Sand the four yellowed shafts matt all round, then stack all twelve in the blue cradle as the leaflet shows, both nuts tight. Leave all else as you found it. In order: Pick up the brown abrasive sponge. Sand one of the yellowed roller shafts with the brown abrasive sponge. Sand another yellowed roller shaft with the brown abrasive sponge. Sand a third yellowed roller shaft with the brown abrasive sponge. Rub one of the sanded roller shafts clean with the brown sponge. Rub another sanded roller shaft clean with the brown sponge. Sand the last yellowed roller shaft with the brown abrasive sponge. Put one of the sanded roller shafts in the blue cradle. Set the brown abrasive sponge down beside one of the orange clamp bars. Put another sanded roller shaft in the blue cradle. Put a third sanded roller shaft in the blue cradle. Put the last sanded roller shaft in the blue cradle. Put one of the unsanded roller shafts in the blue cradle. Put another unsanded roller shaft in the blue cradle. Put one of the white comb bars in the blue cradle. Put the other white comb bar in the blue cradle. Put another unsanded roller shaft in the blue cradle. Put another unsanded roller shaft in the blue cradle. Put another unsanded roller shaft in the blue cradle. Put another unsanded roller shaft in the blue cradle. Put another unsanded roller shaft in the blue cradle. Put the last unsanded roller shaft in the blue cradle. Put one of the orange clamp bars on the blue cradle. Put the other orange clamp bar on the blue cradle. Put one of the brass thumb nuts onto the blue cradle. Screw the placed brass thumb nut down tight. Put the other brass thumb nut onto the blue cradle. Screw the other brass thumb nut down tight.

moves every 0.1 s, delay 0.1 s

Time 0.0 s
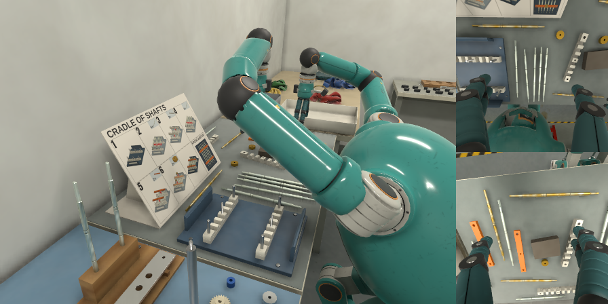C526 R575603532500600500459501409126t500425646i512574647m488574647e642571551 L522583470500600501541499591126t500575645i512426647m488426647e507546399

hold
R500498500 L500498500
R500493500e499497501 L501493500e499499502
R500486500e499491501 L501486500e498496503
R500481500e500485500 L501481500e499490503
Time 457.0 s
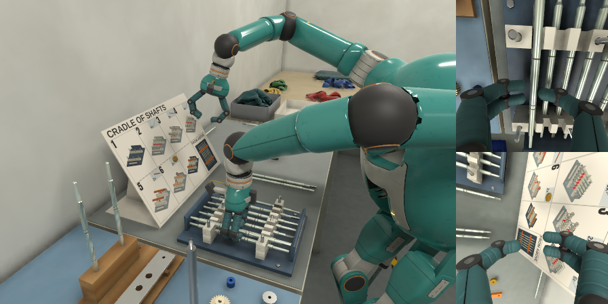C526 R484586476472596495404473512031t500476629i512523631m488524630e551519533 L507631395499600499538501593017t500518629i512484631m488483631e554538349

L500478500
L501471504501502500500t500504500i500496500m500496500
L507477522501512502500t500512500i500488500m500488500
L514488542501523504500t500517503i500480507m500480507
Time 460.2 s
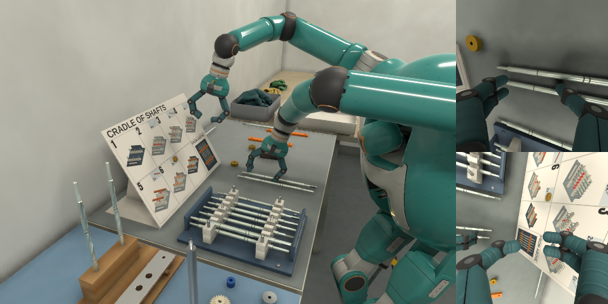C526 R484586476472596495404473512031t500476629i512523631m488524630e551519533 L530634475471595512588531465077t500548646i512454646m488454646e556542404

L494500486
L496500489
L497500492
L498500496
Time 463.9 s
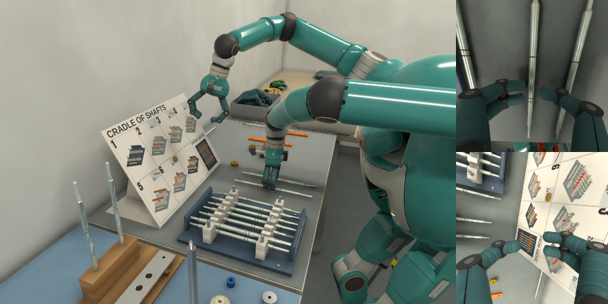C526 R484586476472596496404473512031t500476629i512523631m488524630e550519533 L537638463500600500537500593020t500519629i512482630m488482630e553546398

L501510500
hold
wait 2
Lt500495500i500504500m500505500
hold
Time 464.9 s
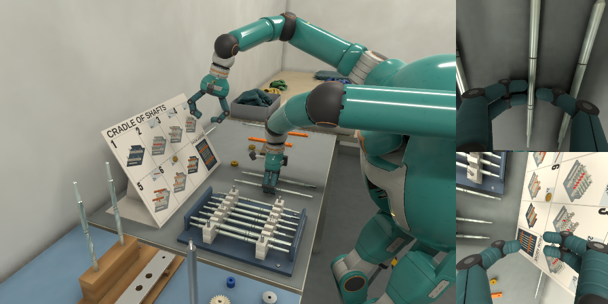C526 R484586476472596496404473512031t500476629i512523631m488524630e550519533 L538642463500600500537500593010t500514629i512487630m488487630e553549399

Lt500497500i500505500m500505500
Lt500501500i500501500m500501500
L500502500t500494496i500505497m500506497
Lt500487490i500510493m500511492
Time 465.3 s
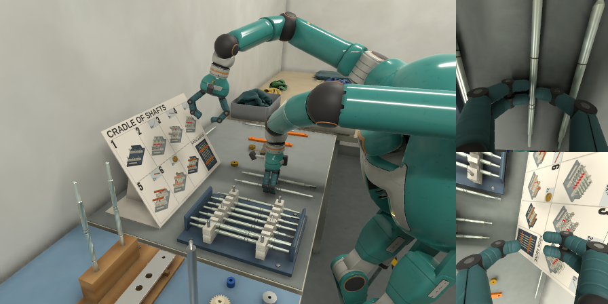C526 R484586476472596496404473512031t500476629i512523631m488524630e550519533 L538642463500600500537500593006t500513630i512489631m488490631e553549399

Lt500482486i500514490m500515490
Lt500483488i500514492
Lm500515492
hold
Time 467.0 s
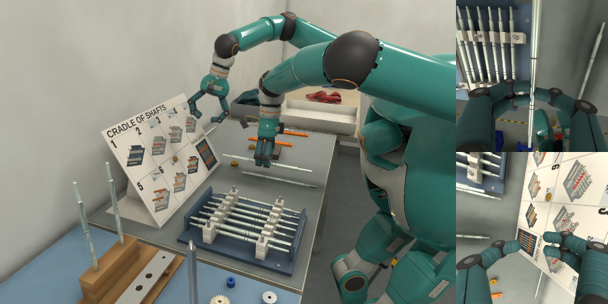C526 R484586476472596495404473512031t500476629i512523631m488524630e551519533 L526606439495599489537512592002t500511628i512491630m488491630e554524381

L473504444492500503500e501496474
L474511446492500503500
L477522451493500503500
L480530457494500502500
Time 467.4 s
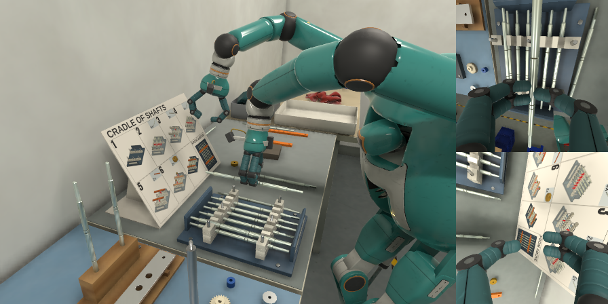C526 R484586476472596495404473512031t500476629i512523631m488524630e551519533 L514611412490597476536526590002t500511628i512491630m488491630e554523367

L485526468495500502500
L491516481497500502500
L496507491
hold
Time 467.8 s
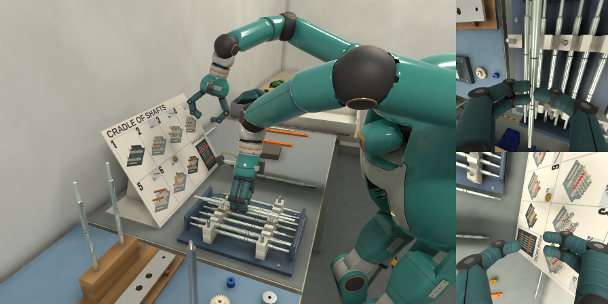C526 R484586476472596495404473512031t500476629i512523631m488524630e551519533 L509619402489595472536531588002t500511628i512491630m488491630e553528364

hold
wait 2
L500505500499500500500
L501512500
L501518499
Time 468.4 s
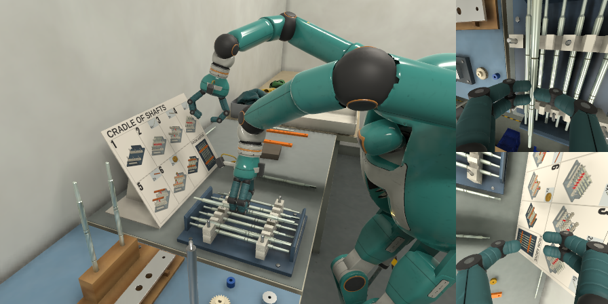C526 R484586476472596496404473512031t500476629i512523631m488524630e551519533 L509620402488595471536531588002t500511628i512491630m488491630e553528364

L500521499
L500519499
L500513500
L500508500
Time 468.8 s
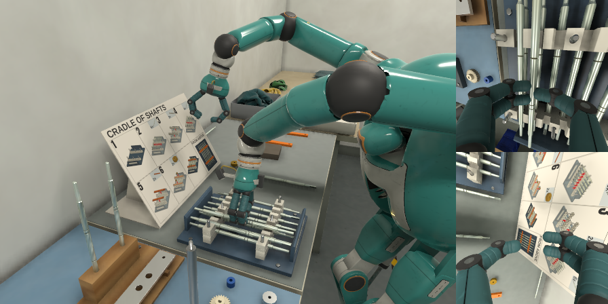C526 R484586476473596496404473512031t500476629i512523631m488524630e551519533 L509629401489595471535531588002t500511628i512491630m488491630e551534366

L500506500
hold
hold
hold
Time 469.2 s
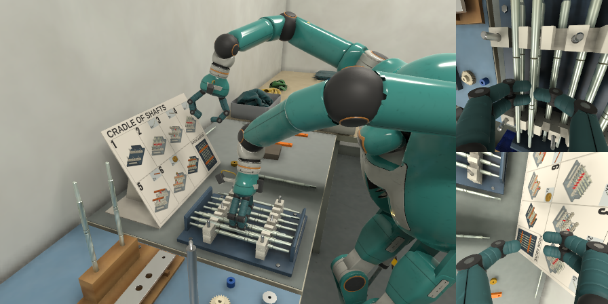C526 R484586476472596495404473512031t500476629i512523631m488524630e551519533 L509631401488595471536531588002t500511628i512491630m488491630e551535366

L501501500t500491495i500508496m500508496
Lt500500501i500501500m500501500
Lt500502500i500499500m500499500
Lt500503500i500497500m500498500
Lt500503499i500496499m500497499
Lt500505500i500494500m500494500
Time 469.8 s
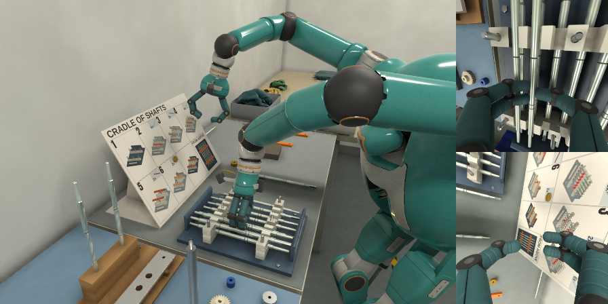C526 R484586476473596496404473512031t500476629i512523631m488524630e550519533 L509630401488595471536531588007t500513629i512489630m488490630e551535366

Lt500505500i500494500m500493500
Lt500503501i500496501m500495501
hold
Lm500498501
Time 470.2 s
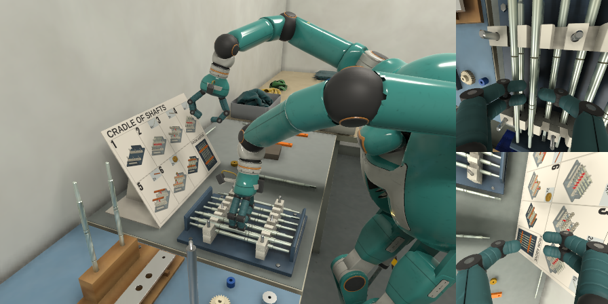C526 R484586476472596495404473512031t500476629i512523631m488524630e551519533 L510631401488595471536531588018t500518629i512484630m488484630e551535366

Li500499501
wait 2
L500496501i500498501m500498501
L501490503
L501480505i500499500m500499500e503484502
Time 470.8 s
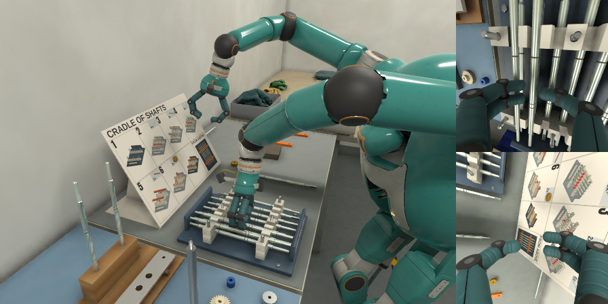C526 R484586476473596496404473512031t500476629i512523631m488524630e550519533 L510629402488595471536532588019t500518629i512482631m488482631e551534366

L503474508t500501500
L509478520502500499500
L516487534504500498500
L522497546505500498500
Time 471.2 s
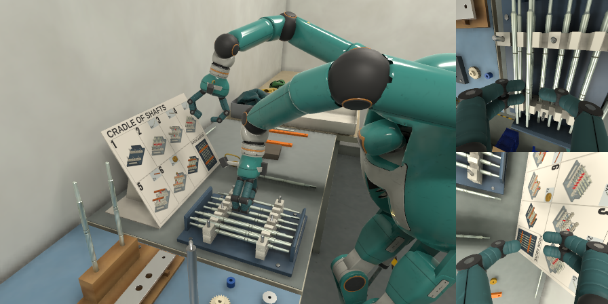C526 R484586476472596496404473512031t500476629i512523631m488524630e551519533 L512621408489596473536529589020t500519629i512482631m488482631e552529367

L525505553506500498500
L527508556506500497500
L527508556507500497500
L527508556507500497500
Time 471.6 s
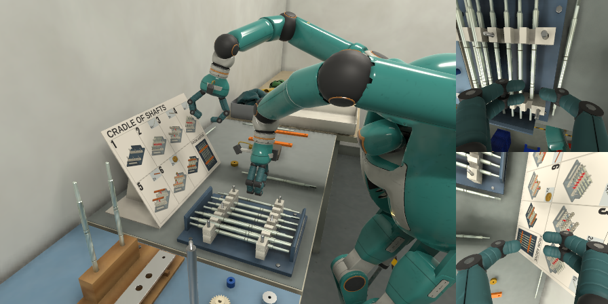C526 R484586476473596496404473512031t500476629i512523631m488524630e551519533 L523622431492598481537520591020t500519629i512482631m488482631e552531379

L527508555507500497500e504509534
L527507555507500497500e506509535
L526507556507500498500e507513534
L526508554507500498500e508516533
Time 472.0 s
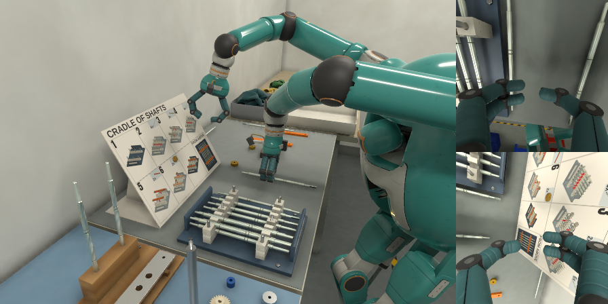C526 R484586476472596496404473512031t500476629i512523631m488524630e551519533 L535626456497600491537510592020t500519629i512482631m488482631e553535394

L524507549506500498500
L518504537505500498500
L511504523504500499500
L505502511
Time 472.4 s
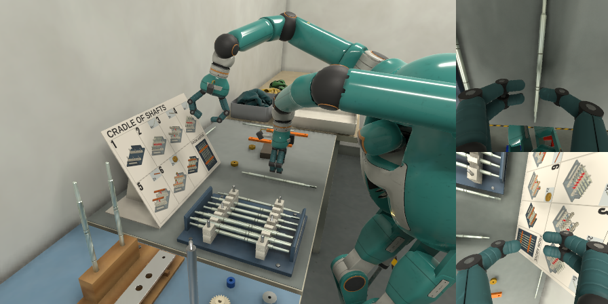C526 R484586476472596495404473512031t500476629i512523631m488524630e551519533 L544628476500600499537501593020t500519629i512482631m488482631e557542408

hold
hold
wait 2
L499504500
L499509500
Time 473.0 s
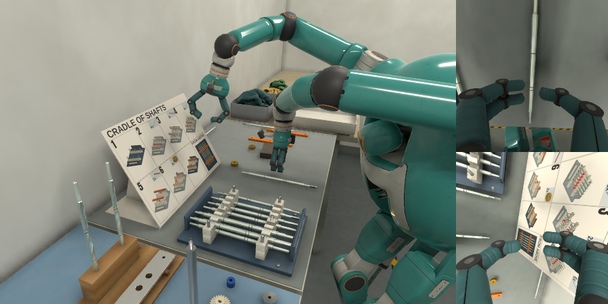C526 R484586476472596496404473512031t500476629i512523631m488524630e551519533 L545629477500600500537500593020t500519629i512482631m488482631e558543408

L500517501
L500522501
L500523501
L500519501
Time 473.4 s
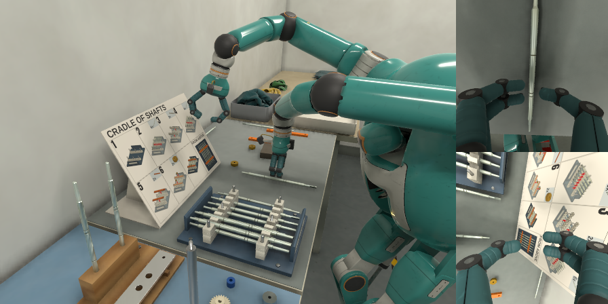C526 R484586476472596496404473512031t500476629i512523631m488524630e551519533 L545637477500600500538500593020t500519629i512482631m488482631e558549410

L500514500
L500509500
L500505500
hold
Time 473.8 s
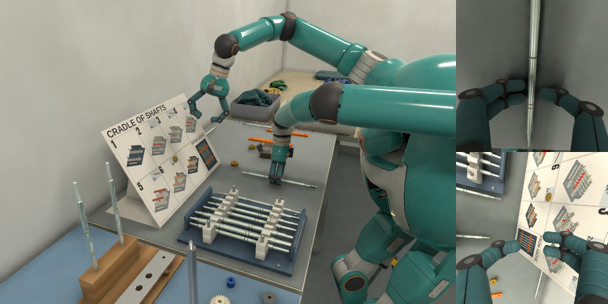C526 R484586476472596496404473512031t500476629i512523631m488524630e551519533 L545642477500600500537500593020t500519629i512482631m488482631e559552411

hold
Lt500496500i500504500m500504500
Lt500495500i500505500m500505500
hold
L500501500t500497501i500504501m500504501
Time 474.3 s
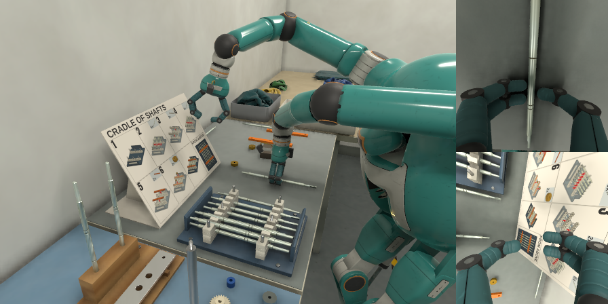C526 R484586476473596496404473512031t500476629i512523631m488524630e551519533 L545642477499600500537500593012t500515629i512486630m488486630e559552411

Lt500498501i500504501m500504501
Lt500497501i500504501m500504501
Lt500497500i500505500m500505500
Lt500501500i500501500m500501500
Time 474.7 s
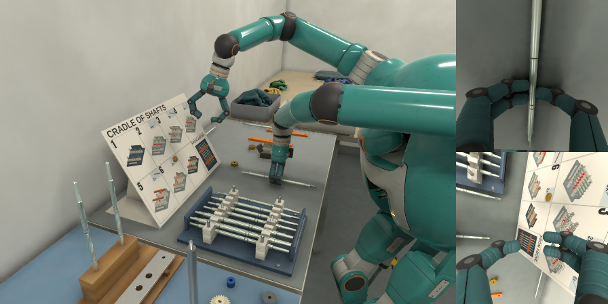C526 R484586476472596496404473512031t500476629i512523631m488524630e551519533 L544642477499600500537500593007t500513630i512489631m488489631e559552411

Lt500494496i500506497m500505497
Lt500487491i500511493m500511493
Lt500482486i500515490m500515490
Lt500483488i500514491m500514491
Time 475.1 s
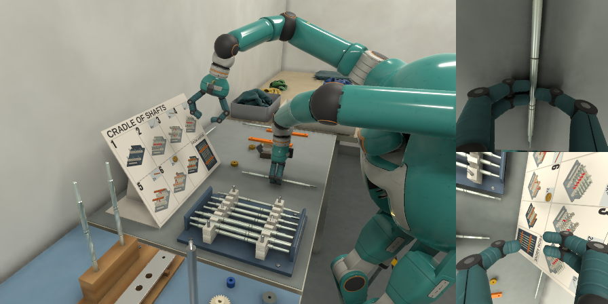C526 R484586476472596496404473512031t500476629i512523631m488524630e551519533 L544642477499600500537500593003t500511628i512491630m488491629e559552411

Li500515492m500515492
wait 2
L500498500
L500494500
L500485500
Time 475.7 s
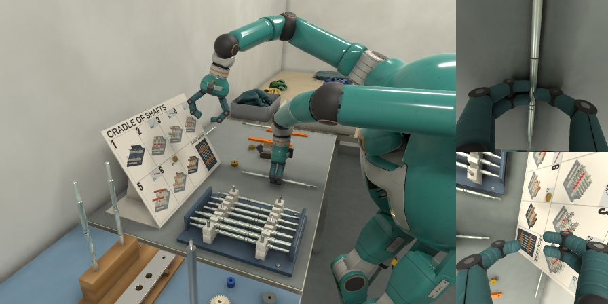C526 R484586476473596496404473512031t500476629i512523631m488524630e551519533 L545641477500600500538500593002t500511628i512491630m488491630e558551411

L499476498
L494464489498500500500
L489455479497500500500
L486450473497500501500
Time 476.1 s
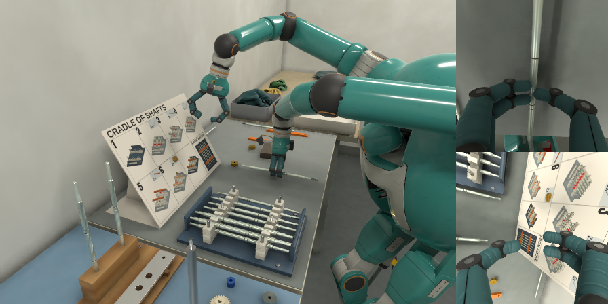C526 R484586476472596495404473512031t500476629i512523631m488524630e551519533 L543629474499600498538502593002t500511629i512491630m488492630e556541405

L485450469496500501500
L483457465495500502500e498466474
L481466460495500502500e498473472
L478480454494500502500e497483469
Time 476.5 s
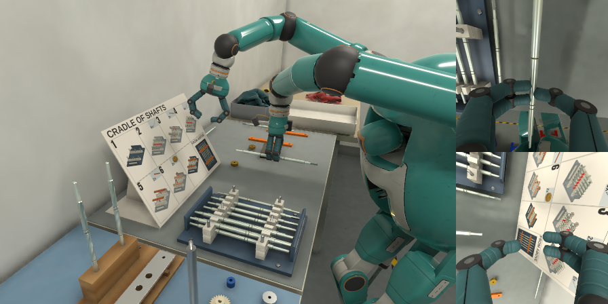C526 R484586476472596495404473512031t500476629i512523631m488524630e550519533 L537611462497600494537507592002t500511629i512491630m488492630e555529396

L475491448493500502500e497489468
L474500445493500502500e497493469
L473501446493500503500
L474507448493500503500
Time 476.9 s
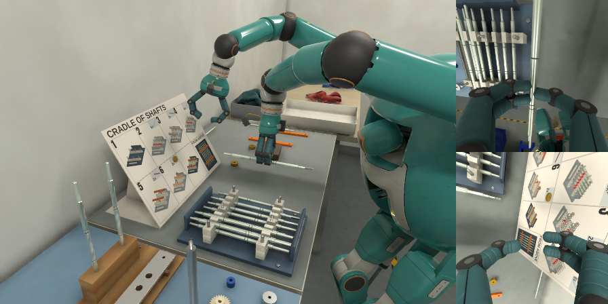C526 R484586476473596496404473512031t500476629i512523631m488524630e550519533 L525606437493598484537518591002t500511629i512491630m488492630e554523379

L476515450493500502500
L478524453494500502500
L480528459495500502500
L486522470496500502500
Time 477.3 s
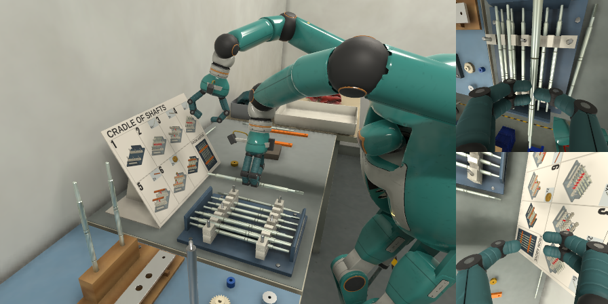C526 R484586476472596495404473512031t500476629i512523631m488524630e551519533 L515614415490596474536527589002t500511629i512491630m488492630e553528369

L491514481
L496506492499500501500
hold
hold
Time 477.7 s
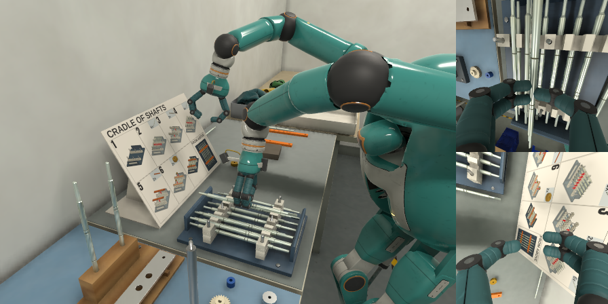C526 R484586476472596495404473512031t500476629i512523631m488524630e551519533 L512619408488595472535531588002t500511629i512491630m488492630e552530367

hold
hold
L500505500
L500512499
L501518499
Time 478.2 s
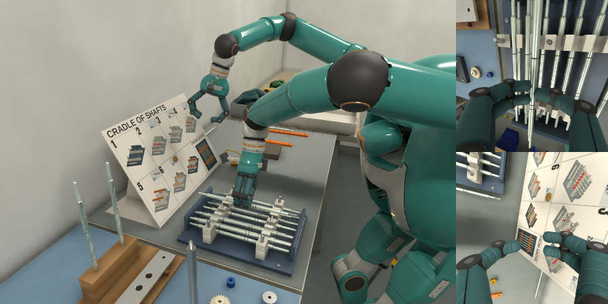C526 R484586476472596496404473512031t500476629i512523631m488524630e550519533 L512621408488595471535531588002t500511629i512491630m488492630e552531367

L501520499
L500517500e498508505
L500513500
L500508500500500501500
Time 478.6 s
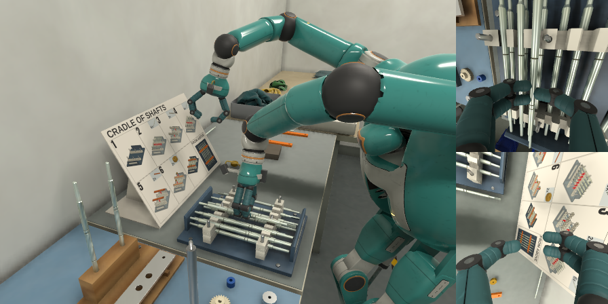C526 R484586476473596496404473512031t500476629i512523631m488524630e550519533 L512628407488595471535531588002t500511629i512491630m488492630e551535368

L500506500
hold
hold
Lt500483488i500515490m500514490
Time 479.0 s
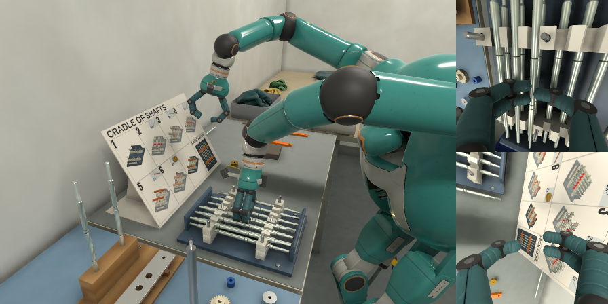C526 R484586476472596496404473512031t500476629i512523631m488524630e550519533 L512630407487595471535531588003t500511629i512491630m488491630e551536369

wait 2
L500500500t500491495i500508496m500508496
Lt500500499i500501500m500501500
Lt500502500i500499500m500499500
Lt500503500i500497500m500497500
Lt500503499i500496499m500496499
Lt500505500i500493500m500493500
hold
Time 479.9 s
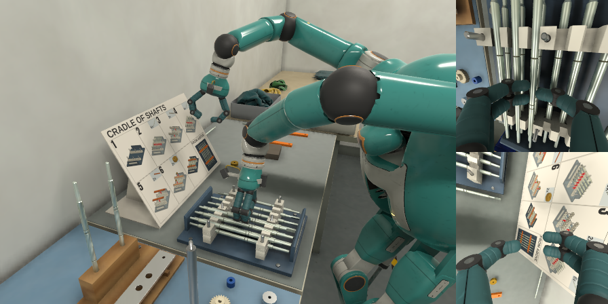C526 R484586476473596496404473512031t500476629i512523631m488524630e550519533 L512630407488595471535531588010t500515629i512488630m488488630e551536369

Lt500502501
Li500499500
hold
hold
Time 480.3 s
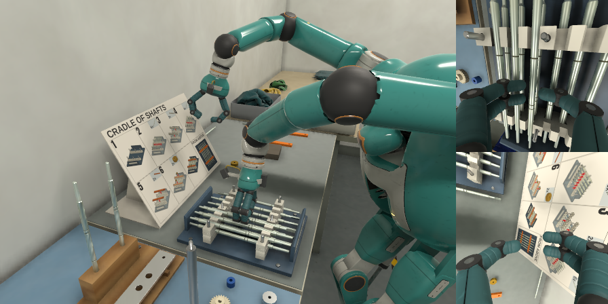C526 R484586476472596496404473512031t500476629i512523631m488524630e550519533 L512630407488595471535531588017t500518629i512483631m488483630e551536369

hold
R503502507t500491501i500509500m500508500 L501497500t500501500i500499500
R507505517500501500500t500488506i500517511m500517511 L501493502
R512508533501502500500t500482514i500519515m500518515 L501486504
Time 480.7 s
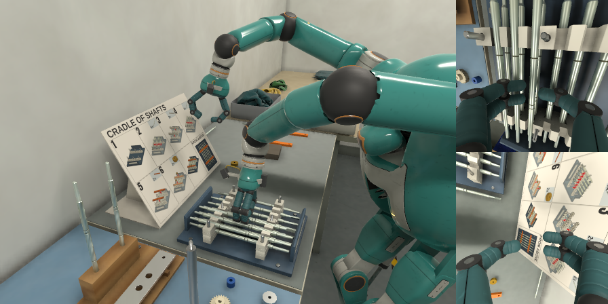C526 R484586477472596496404473512033t500474629i512525631m488525631e551519534 L512630407488595471535531588017t500518629i512483630m488483630e551536369

R517511545501503500500t500485515 L502480506
R520514552501503500500t500490510i500507507m500507507 L502470504
R521515555501503500500i500504503m500504503e534505532 L501462502
R522514556501503500500i500502501 L500463500
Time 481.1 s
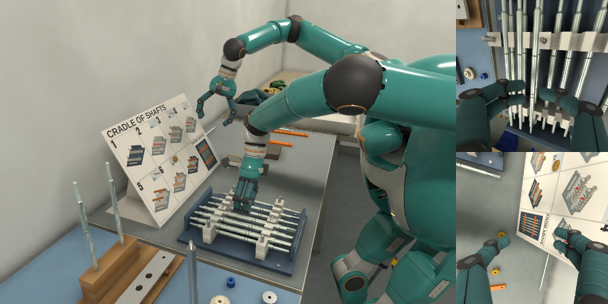C526 R491592498472596498405472516073t500455645i512545646m488544646e565522550 L513619409487595471535531588018t500518629i512483631m488483630e553527368

R521514555501503500500 L500470500
R521516556501503499500t500499499 L500483500
R521514556501503499500
R522514556501504500500
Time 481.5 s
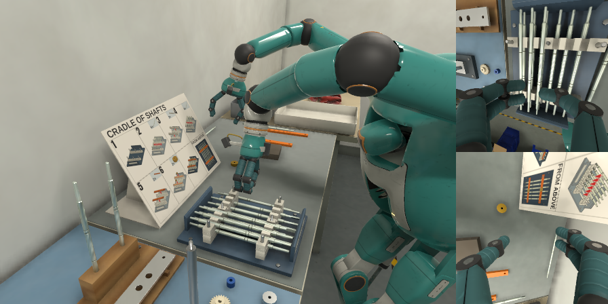C526 R500598522472596501406472519075t500454645i512546647m488546647e581526561 L513608409487595471535531588019t500518629i512483631m488483630e554523367

R522514555501504500500t500499500 L500500500
R522514556501503500500
R521514556501503500500
R522515556502503500500
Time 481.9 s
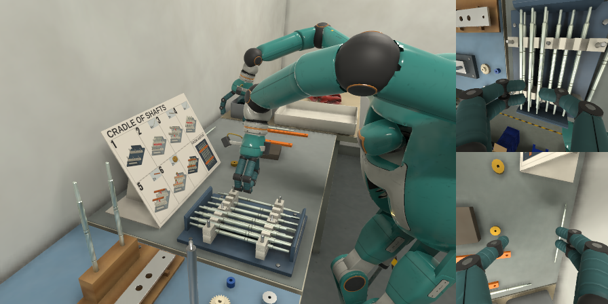C526 R509604546472596503407472524076t500453645i512546647m488546647e597529567 L513608409488595471535531588019t500518629i512483631m488483630e554523367

R522515556502503500500e526506505
R522514556501503500500e523507504
R521514556501504500500e519505503
R521514556502504500500
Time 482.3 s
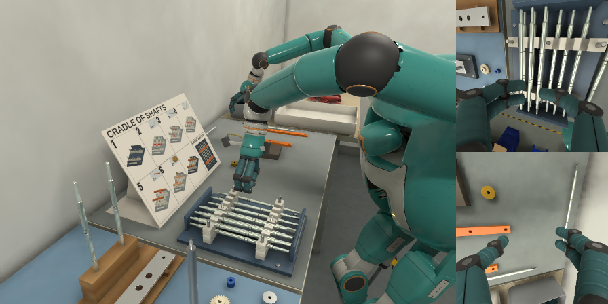C526 R517609568472596505408471527076t500453645i512546647m488546647e605531568 L513609409488595471535531588019t500518629i512483631m488483630e554523367

R521514555502503501500
R522514556502503501500
R522513556502503500500
R521513553501503500500
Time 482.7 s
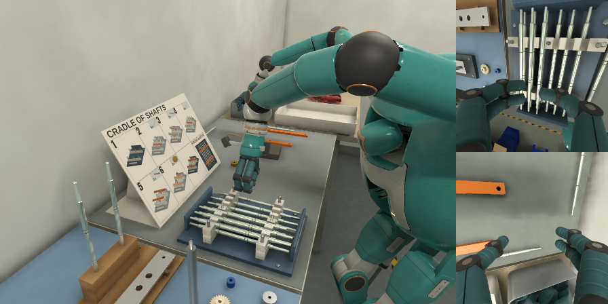C526 R527616595471595509410470532076t500453645i512546647m488546647e609532569 L513608409488595471535531588019t500518629i512483631m488483630e554523367

R519512549501503500500e487499499
R514508537502502500500e486496498
R509504523502501500500e488497499
R504501511
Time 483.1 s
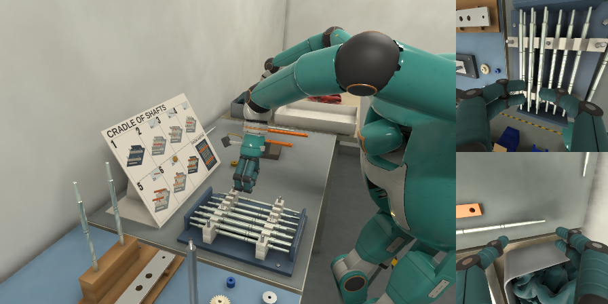C526 R534621614472595511411470535076t500453645i512546647m488546647e604531568 L513608409488595471535531588019t500518629i512483631m488483630e554523367

hold
hold
hold
hold
R500504499
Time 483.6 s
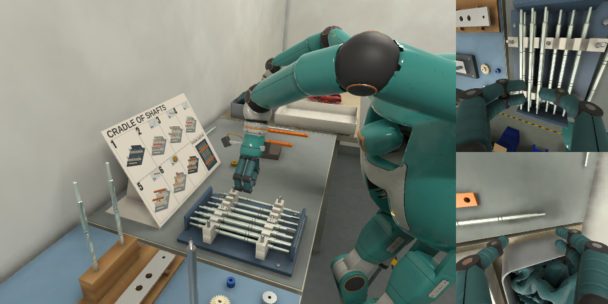C526 R534621615471595511411469535076t500453645i512546647m488546647e604531568 L513608409488595471535531588019t500518629i512483631m488483630e554523367

R500508498
R501515497
R501519497e487499498
R501520497
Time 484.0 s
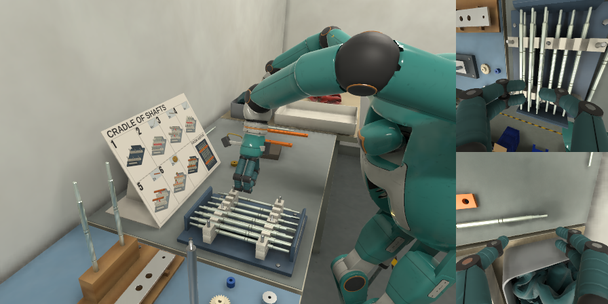C526 R534625615471595511411469535076t500453645i512546647m488546647e602531568 L513608409488595471535531588019t500518629i512483631m488483630e554523367

R501518498
R500513499
R500510499
R497507494
